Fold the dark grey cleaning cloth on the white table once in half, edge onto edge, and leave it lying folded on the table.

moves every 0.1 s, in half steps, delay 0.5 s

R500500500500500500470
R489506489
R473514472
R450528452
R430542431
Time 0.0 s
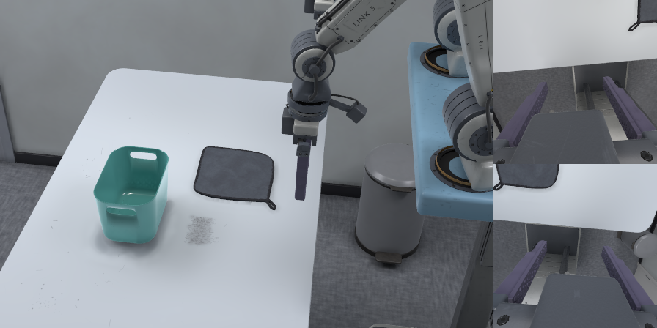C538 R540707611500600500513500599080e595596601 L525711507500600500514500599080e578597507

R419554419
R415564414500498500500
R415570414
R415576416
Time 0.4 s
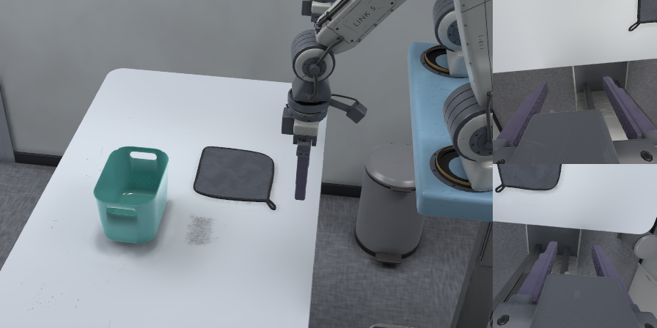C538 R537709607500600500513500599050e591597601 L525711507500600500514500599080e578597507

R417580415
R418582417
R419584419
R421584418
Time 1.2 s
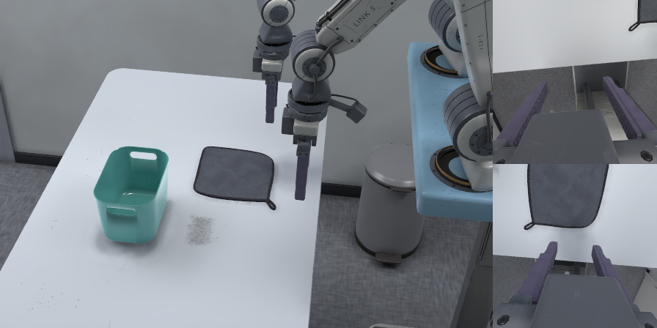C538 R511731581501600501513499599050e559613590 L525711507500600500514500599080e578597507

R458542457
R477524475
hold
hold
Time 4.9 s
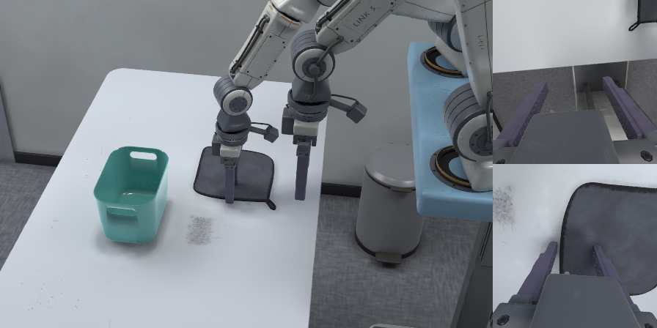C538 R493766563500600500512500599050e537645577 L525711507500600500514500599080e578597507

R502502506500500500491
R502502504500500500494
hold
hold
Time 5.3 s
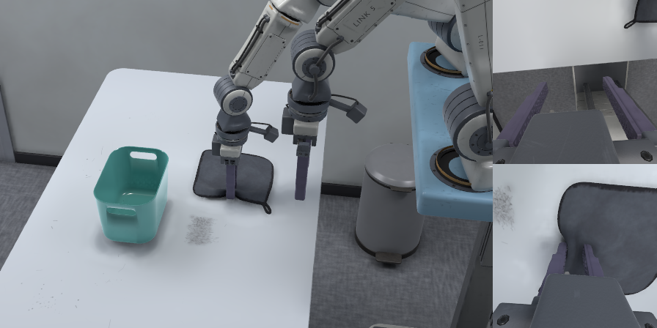C538 R493766564500600501512500599018e537645577 L525711507500600500514500599080e578597507

R502482506487500501500
R503460512473500503500
R502440521460500504500
R501428528455498506500
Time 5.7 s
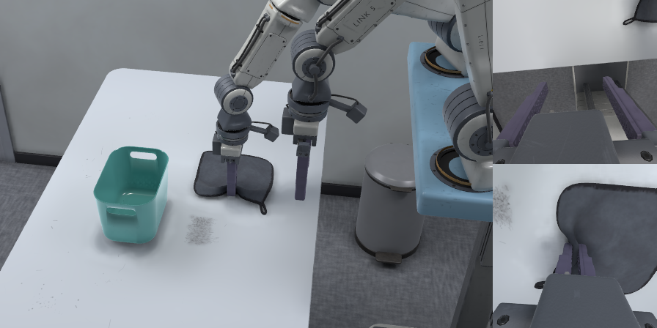C538 R493766564499600501512500599008e537645577 L525711507500600500514500599080e578597507

R502424536450498505500
R503426544448498506500
R503436555448500506500
R505452563448500506500
R505482565447500509500
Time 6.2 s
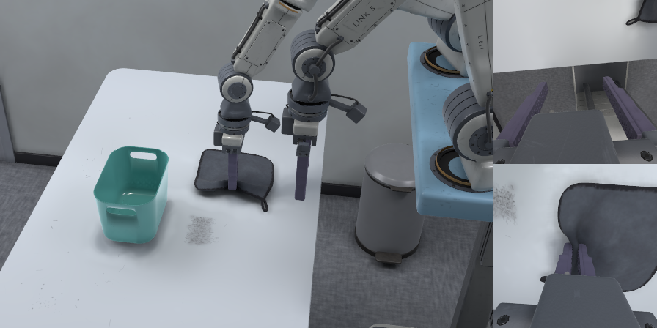C538 R494760566499599486512514598007e539637586 L525711507500600500514500599080e578597507

R505514563447500509500
R504544557447500509500
R504560550451500507500
R505556548461500505500
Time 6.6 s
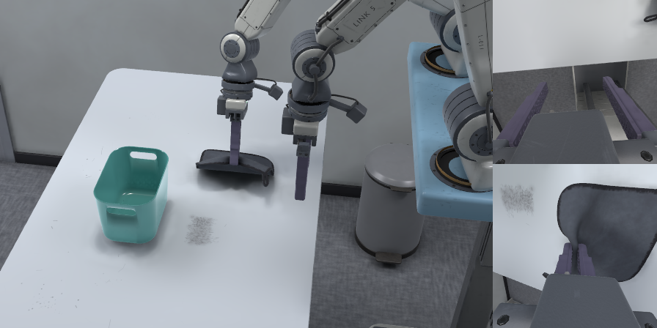C538 R495749575496590457511543590007e541632601 L525711507500600500514500599080e578597507

R506546545476500504500
R506528534
hold
hold
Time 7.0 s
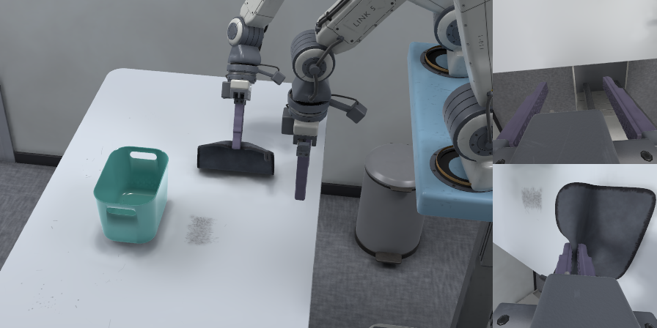C538 R495752583493577436509564576007e537643617 L525711507500600500514500599080e578597507

hold
hold
hold
R501502513
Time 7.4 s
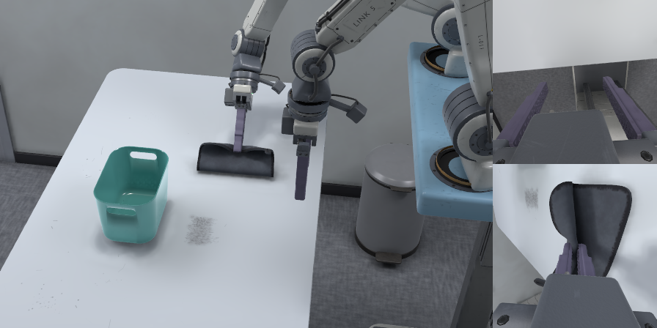C538 R496758590492567426507575566007e535652625 L525711507500600500514500599080e578597507

R502504525500502500500
R502506536500504500500
R502508536500506500519
R502506525
R502504514
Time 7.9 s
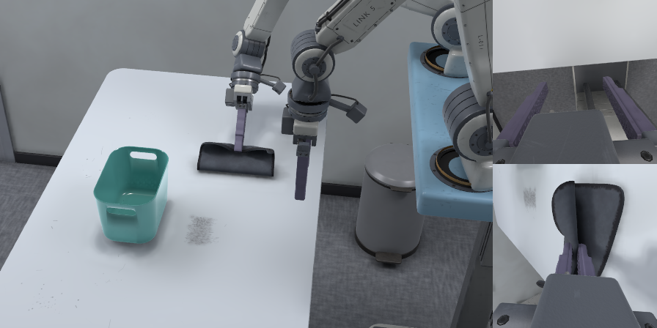C538 R496759590492567426507575566007e535652626 L525711507500600500514500599080e578597507

R500502506
hold
hold
hold
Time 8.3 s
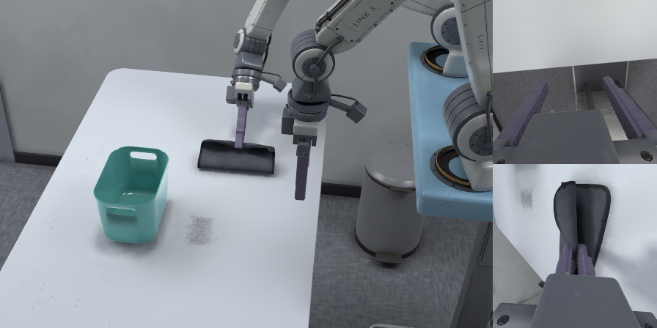C538 R497760595490567426509575566026e536653629 L525711507500600500514500599080e578597507

hold
R502490514510500498500
R504480531521500498500
R505462543531500496500
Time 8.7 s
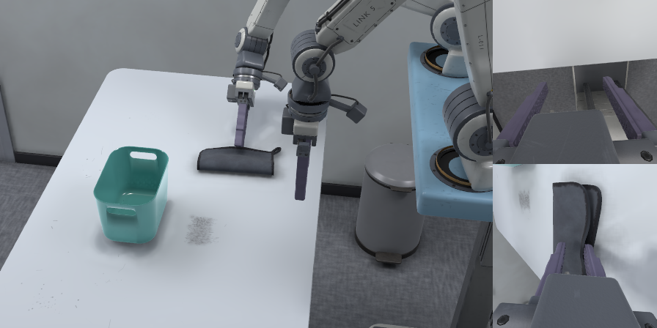C538 R497760597490567426509575566026e537654630 L525711507500600500514500599080e578597507

R507446547537500495540
R507434543541498494540
R506424534541498494540
R504420524541500494515
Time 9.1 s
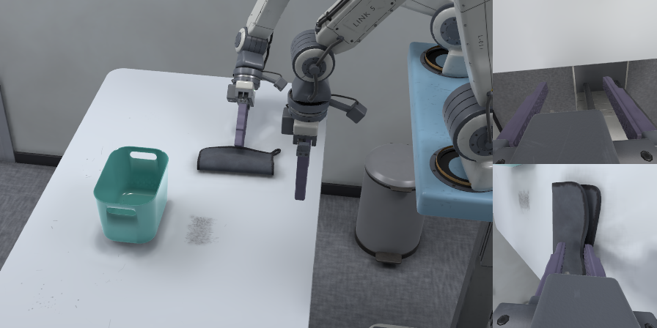C538 R497759599490570429510572569026e537651630 L525711507500600500514500599080e578597507

R501418519541500494500
R502420510539500495500
R500428506535500496500
R500450504524500496500
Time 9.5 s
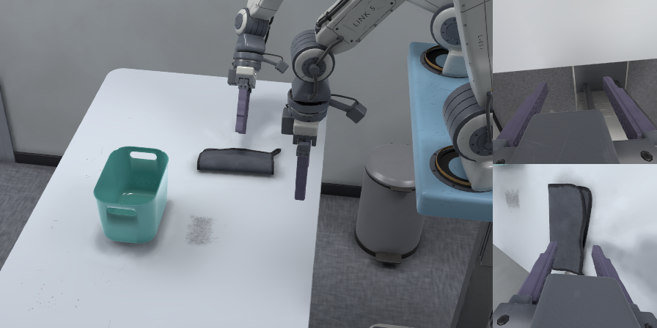C538 R498750605492583445511556582075e542637625 L525711507500600500514500599080e578597507

R499472503514500498500
hold
R500496500
hold
